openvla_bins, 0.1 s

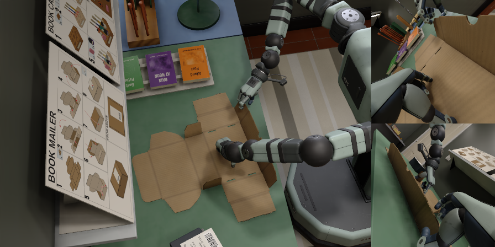R 224 -61 1952, -25 80 55, -59 32 -74, 28, tips 13 11 90, 13 68 91, 5 37 63, -9 33 55. L 151 114 1888, 5 56 83, 39 75 -53, 58, tips 14 9 102, 13 -87 105, 5 -36 63, -8 -34 56. Base. Camera 1653, -7 -55 -83

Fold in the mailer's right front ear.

123 129 127 123 121 124 88 128 128 128 128 128 128 128 128 128 128 128 128 127 127 128 128 128 128 132 128 128 128 128 128 128 128 128 128 128 128 128 128 128 128
